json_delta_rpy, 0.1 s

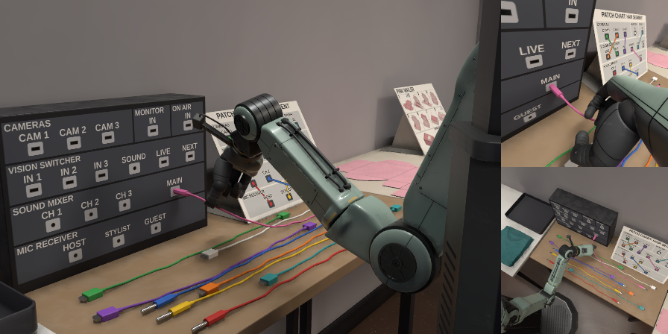R 430 484 887, 0 42 -91, 100 -1 0, 14, tips 22 33 129, 23 79 131, 8 53 89, -13 48 80. Base. Camera -597 243 1205, 96 15 -22, 16 -99 0

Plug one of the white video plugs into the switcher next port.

{"arm": {"position": {"x": -2.8, "y": -3.7, "z": -3.1}, "rotation": {"roll": -0.1, "pitch": -0.1, "yaw": 4.1}, "grip": 0.11}}
